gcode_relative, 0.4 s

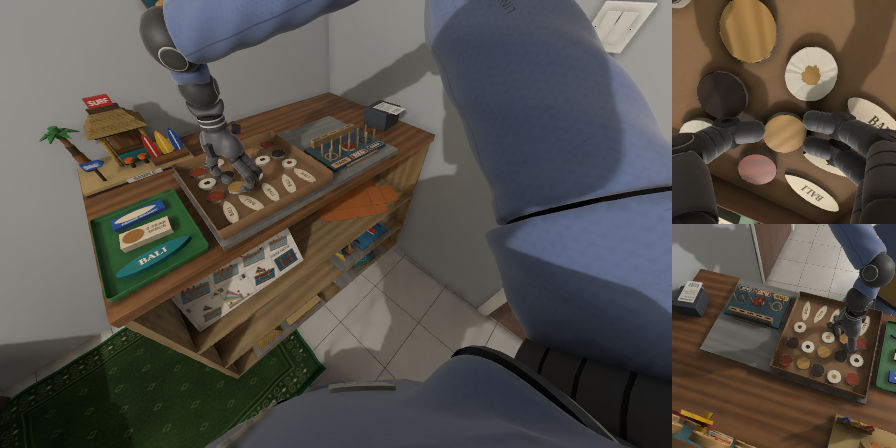R 727 145 29, 1 1 -100, -53 -85 -1, 39, tips 0 -31 159, 15 29 159, -15 32 160. Base. Camera 133 -20 455, 65 -15 -74, -23 -97 0

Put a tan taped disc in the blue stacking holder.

G91 G1 X0.3 Y-0.4 Z18.2 A0.0 B0.0 C0.0 S23.4
M100 (thumb) 0.0 1.1 0.4
M100 (index) 0.0 -1.1 0.4
M100 (middle) 0.0 -1.1 -0.1
